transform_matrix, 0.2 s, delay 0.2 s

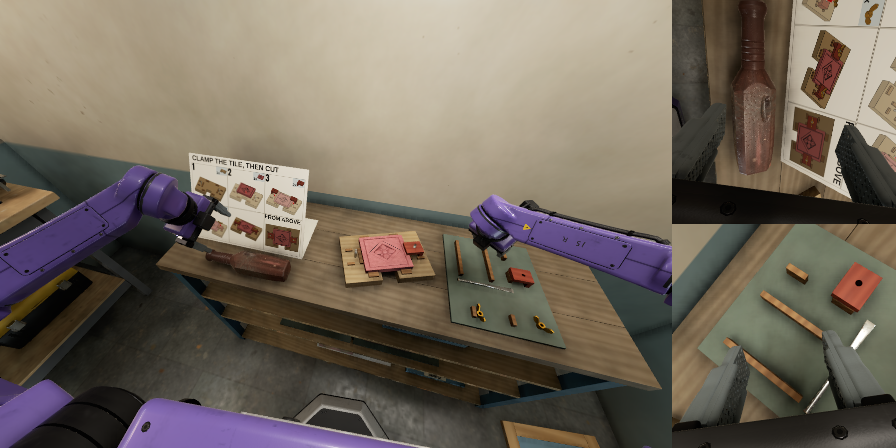R 581 -368 143, 37 -44 -82, -77 -64 0, 63. L 470 382 205, 39 1 -92, 90 -21 38, 94. Base. Camera 129 11 649, 67 10 -73, 14 -99 0
right matrix: 0.525 -0.769 0.365 0.581 -0.628 -0.640 -0.443 -0.368 0.574 0.003 -0.819 0.143; gripper: 0.063
left matrix: 0.185 0.903 0.388 0.470 0.979 -0.206 0.013 0.382 0.091 0.377 -0.922 0.205; gripper: 0.094
base: 0.000 0.000 0.000

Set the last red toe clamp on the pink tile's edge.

right matrix: 0.271 -0.944 0.187 0.571 -0.770 -0.329 -0.546 -0.427 0.577 0.004 -0.817 0.136
